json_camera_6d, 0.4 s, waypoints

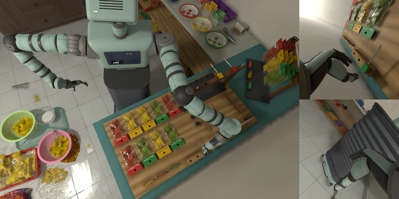R -540 -93 1153, -4 42 91, 82 -50 27, 81, tips 13 -10 103, 18 89 104, 3 90 105. L 329 284 830, 15 67 72, 87 -43 22, 35, tips 13 -16 105, 18 -63 105, 4 -63 105. Base. Camera 1749, 4 -41 -91
{"right": {"position": [-0.540, -0.093, 1.153], "rotation": [-0.568, -0.758, 0.320, 0.822, -0.501, 0.270], "gripper": 0.081, "thumb": [0.013, -0.010, 0.103], "index": [0.018, 0.089, 0.104], "middle": [0.003, 0.090, 0.105]}, "left": {"position": [0.329, 0.284, 0.830], "rotation": [-0.463, -0.600, 0.653, 0.874, -0.432, 0.223], "gripper": 0.035, "thumb": [0.013, -0.016, 0.105], "index": [0.018, -0.063, 0.105], "middle": [0.004, -0.063, 0.105]}, "base": [0.000, 0.000, 0.000]}

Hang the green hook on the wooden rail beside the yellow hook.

{"right": {"position": [-0.540, -0.094, 1.153], "rotation": [-0.568, -0.758, 0.320, 0.822, -0.501, 0.270], "gripper": 0.081, "thumb": [0.013, -0.010, 0.103], "index": [0.018, 0.089, 0.104], "middle": [0.003, 0.090, 0.105]}, "left": {"position": [0.328, 0.295, 0.854], "rotation": [-0.456, -0.598, 0.659, 0.879, -0.420, 0.226], "gripper": 0.035, "thumb": [0.013, -0.015, 0.105], "index": [0.018, -0.064, 0.105], "middle": [0.004, -0.063, 0.105]}, "base": [0.000, 0.000, 0.000]}
